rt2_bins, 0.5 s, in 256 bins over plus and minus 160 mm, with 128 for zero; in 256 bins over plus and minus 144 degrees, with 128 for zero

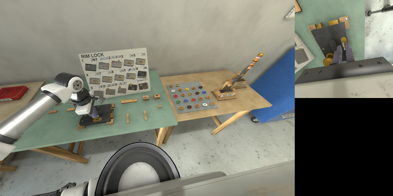R 563 219 88, 1 1 -100, -100 -1 -1, 13. Base. Head -10 50. Camera 246 -13 548, 63 -11 -77, -17 -99 0

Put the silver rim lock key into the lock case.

0 91 127 178 128 128 128 139 128 128 128 128 128
